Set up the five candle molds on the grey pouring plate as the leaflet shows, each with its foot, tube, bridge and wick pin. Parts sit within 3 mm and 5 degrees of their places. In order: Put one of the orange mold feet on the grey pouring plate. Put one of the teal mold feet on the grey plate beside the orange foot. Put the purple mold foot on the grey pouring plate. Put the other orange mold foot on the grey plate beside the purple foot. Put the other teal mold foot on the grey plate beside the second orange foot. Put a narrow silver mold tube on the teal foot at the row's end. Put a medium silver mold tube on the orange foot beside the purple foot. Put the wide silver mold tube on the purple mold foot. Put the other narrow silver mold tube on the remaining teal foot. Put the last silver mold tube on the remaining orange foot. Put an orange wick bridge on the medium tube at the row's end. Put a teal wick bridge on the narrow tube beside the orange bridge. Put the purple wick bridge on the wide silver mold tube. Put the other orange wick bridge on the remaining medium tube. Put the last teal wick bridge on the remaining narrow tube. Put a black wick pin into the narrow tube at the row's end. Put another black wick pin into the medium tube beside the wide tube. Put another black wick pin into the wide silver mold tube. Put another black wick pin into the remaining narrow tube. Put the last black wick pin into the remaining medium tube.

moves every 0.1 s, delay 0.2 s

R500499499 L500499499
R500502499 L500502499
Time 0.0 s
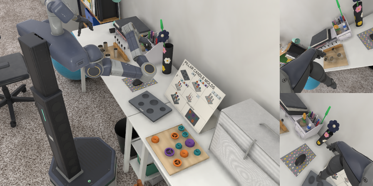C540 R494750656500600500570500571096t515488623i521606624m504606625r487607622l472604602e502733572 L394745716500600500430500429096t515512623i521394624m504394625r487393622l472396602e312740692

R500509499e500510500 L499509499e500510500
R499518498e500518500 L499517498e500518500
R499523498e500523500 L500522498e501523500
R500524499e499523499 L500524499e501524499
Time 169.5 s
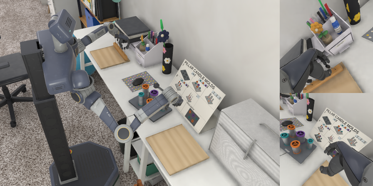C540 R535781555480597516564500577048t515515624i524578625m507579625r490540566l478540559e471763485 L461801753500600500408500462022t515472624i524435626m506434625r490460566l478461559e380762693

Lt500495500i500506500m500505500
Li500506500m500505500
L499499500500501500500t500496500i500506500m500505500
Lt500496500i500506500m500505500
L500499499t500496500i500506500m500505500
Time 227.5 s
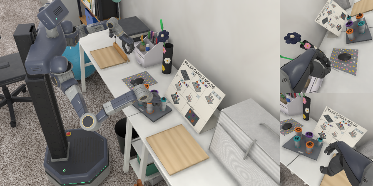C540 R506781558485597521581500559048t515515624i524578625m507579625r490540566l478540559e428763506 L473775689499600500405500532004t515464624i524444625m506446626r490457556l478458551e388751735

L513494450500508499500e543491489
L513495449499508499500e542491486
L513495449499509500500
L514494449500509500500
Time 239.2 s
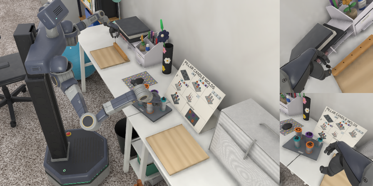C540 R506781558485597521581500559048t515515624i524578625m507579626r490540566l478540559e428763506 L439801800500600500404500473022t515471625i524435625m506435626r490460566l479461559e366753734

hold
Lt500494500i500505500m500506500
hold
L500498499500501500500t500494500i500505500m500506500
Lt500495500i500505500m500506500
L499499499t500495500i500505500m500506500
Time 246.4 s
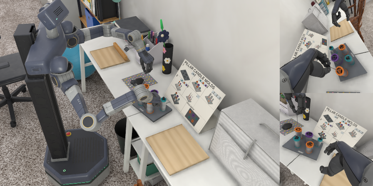C540 R506781557485597521581500559048t515515624i524578625m507579626r490540566l478540559e428763506 L502773630499600500428500569004t515463624i524444625m506444626r490457556l479459552e436737709

hold
hold
hold
hold
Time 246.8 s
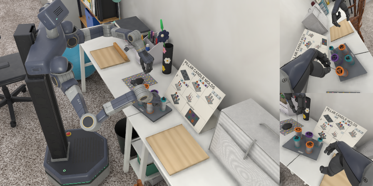C540 R506781557485597521581500559048t515515624i524578625m507579625r490540566l478540559e428763506 L502773630499600500428500569004t515463624i524444625m506444626r490457556l479460552e436737709

hold
L498504501499500497500
L496509501498500495500
L496510501498500496500e494506506
L497509501499500497500e496506503
L498509501e498505501
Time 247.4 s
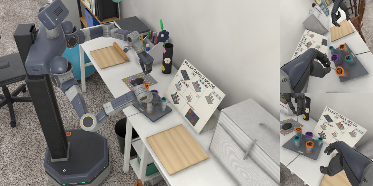C540 R506781557485597521581500559048t515515624i524578625m507579625r490540566l478540559e428763506 L501775630504600498428504569004t515463624i524444625m506444626r490457556l479460552e434740711

L499510501e499505500
L499512501
L499516501
L499521500
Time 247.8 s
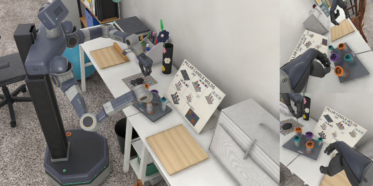C540 R506781557485597521581500559048t515515624i524578625m507579625r490540566l478540559e428763506 L501779631506600497428506569004t515463624i524444625m506444626r490457556l479460552e433742712

L499525500
L499527500
L499525501
L498520501e498508499
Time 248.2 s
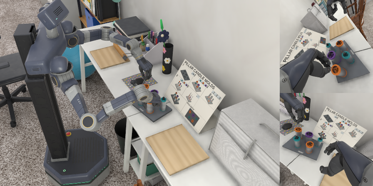C540 R506781558485597521581500559048t515515624i524578625m507579626r490540566l478540559e428763506 L501790631505600497428506569004t515463624i524444625m506444626r490457556l479460552e431749711

L499515501
L499511501
L499509500
L499505500
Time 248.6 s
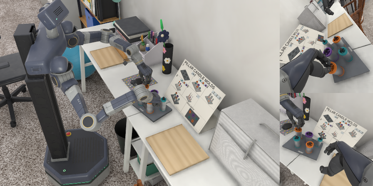C540 R506781558485597521581500559048t515515624i524578625m507579625r490540566l478540559e428763506 L501799631506600497428506569004t515463624i524444625m506444626r490457556l479460552e430752711

hold
hold
Lt500496499i499502499m500503499l500500501
L499499501500501500500t500499500i500501500m500501500l500500501
Lt500501500i500498500m500498500l501500500
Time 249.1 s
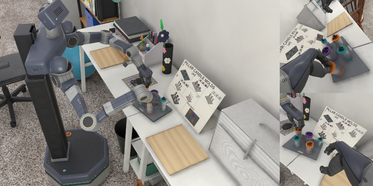C540 R506781557485597521581500559048t515515624i524578625m507579625r490540566l478540559e428763506 L501801631506600497428506569004t515463624i524444625m506444626r490457556l479460552e430753711

Lt500503500i500497500m500497500l500500499
Lt500504500i500496500m500496500
L499498500500501500500t500508500i500492500m500492500r500501502l500500502
L499490500t500508500i500494500m500494500r500503503l500500503
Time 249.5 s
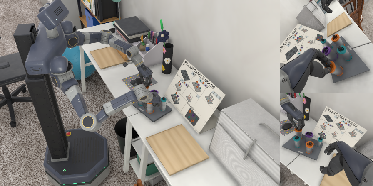C540 R506781557485597521581500559048t515515624i524578625m507579625r490540566l478540559e428763506 L501801631505600497429506570009t515465625i524442625m506441626r490457556l479460552e430753711

L498480501t500504500r500502506
L492470503m500499499r500501504l500499503
L485462506t500499500l500500503e497481511
L477460510500499500500r500500502l500500503e492479516
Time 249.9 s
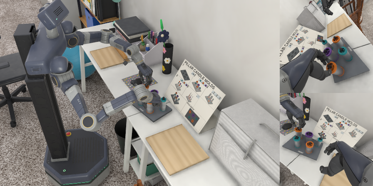C540 R506781557485597521581500559048t515515624i524578625m507579625r490540566l478540559e428763506 L501795631505600497429506570023t515472625i524435625m506435626r490460560l478460555e430750712

L471462513r500500502e487483518
L470464513r500500502l501500501e486485517
L473468512r500500502l501500501e487485515
L480476509r500500502
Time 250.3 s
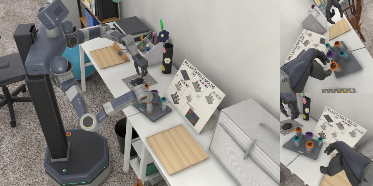C540 R506781558485597521581500559048t515515624i524578625m507579625r490540566l478540559e428763506 L492780635506600498429506570022t515472625i524435625m506435625r490460563l478460558e426743718

L487484506500499500500r500500502l500501501
L493492502
hold
hold
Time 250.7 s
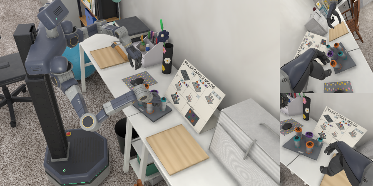C540 R506781558485597521581500559048t515515624i524578625m507579626r490540566l478540559e428763506 L483769639506600498428506569022t515472625i524435625m506435625r490460565l479460559e422738723

L499500501
hold
hold
hold
hold
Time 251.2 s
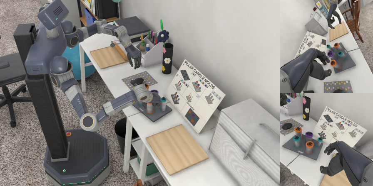C540 R506781558485597521581500559048t515515624i524578625m507579625r490540566l478540559e428763506 L483768639506600498428506569022t515472625i524435625m506435625r490460566l478461560e421738723

L499499500
hold
hold
hold
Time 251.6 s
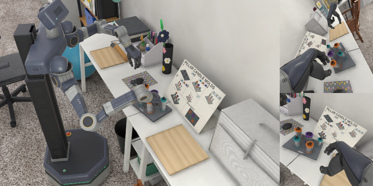C540 R506781558485597521581500559048t515515624i524578625m507579625r490540566l478540559e428763506 L483768639506600498428506569022t515472625i524435625m506435625r490460566l478461560e421738723

hold
hold
hold
hold
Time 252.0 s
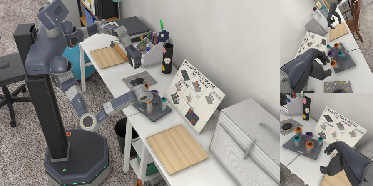C540 R506781558485597521581500559048t515515624i524578625m507579625r490540566l478540559e428763506 L483768639506600498428506569022t515472625i524435625m506435625r490460566l478461560e421738723

done
